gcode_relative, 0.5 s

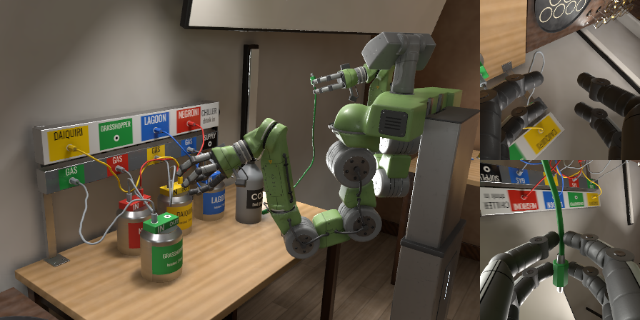R 402 -188 570, 73 63 -27, -62 78 14, 2, tips 18 -7 148, 18 11 148, -18 14 146, -18 -14 146. L 400 496 374, 59 64 -49, -23 72 65, 34, tips 18 25 146, 18 -25 147, -18 -25 146, -18 25 147. Base. Camera -367 1302 767, 57 -77 -28, -80 -60 4

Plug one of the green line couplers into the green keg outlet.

T1 G91 G1 X-10.5 Y6.9 Z27.3 A-3.4 B-3.8 C-0.8 S0.0
T2 G91 G1 X0.0 Y0.0 Z0.0 A0.0 B0.0 C0.0 S33.9
